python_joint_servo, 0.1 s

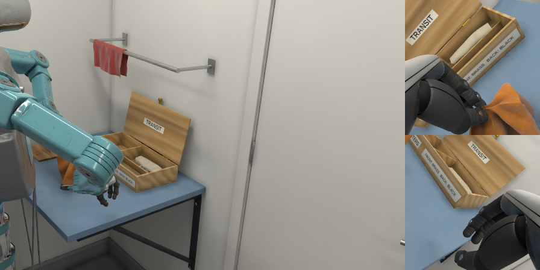R joints 69 48 -125 117 -32 -39 105, 371 -110 903, 25 23 -94, 71 62 34, 21, tips 15 28 124, 21 65 125, 4 65 125. L joints 77 50 -121 137 14 -85 115, 333 203 947, 0 0 -100, -98 -18 0, 0, tips 16 -36 124, 21 -50 125, 4 -46 124. Torso joints 424. Base. Camera -52 -1382 1675, 49 80 -36, 87 -49 9
right.servo_j([1.212, 0.841, -2.173, 2.050, -0.562, -0.687, 1.830])
right.gripper.move(0.021)
right.move_thumb(0.015, 0.028, 0.124)
right.move_index(0.021, 0.065, 0.125)
right.move_middle(0.004, 0.065, 0.125)
left.servo_j([1.346, 0.874, -2.118, 2.394, 0.243, -1.476, 2.015])
left.gripper.move(0.000)
left.move_thumb(0.016, -0.036, 0.124)
left.move_index(0.021, -0.050, 0.125)
left.move_middle(0.004, -0.046, 0.124)
torso.move(0.424)
base.move(0.000, 0.000, 0.000)

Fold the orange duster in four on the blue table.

right.gripper.move(0.022)
left.servo_j([1.320, 0.865, -2.121, 2.354, 0.219, -1.449, 2.019])
left.move_thumb(0.020, -0.074, 0.104)
left.move_index(0.017, -0.023, 0.110)
left.move_middle(0.005, -0.035, 0.117)
base.move(0.000, 0.000, -0.001)
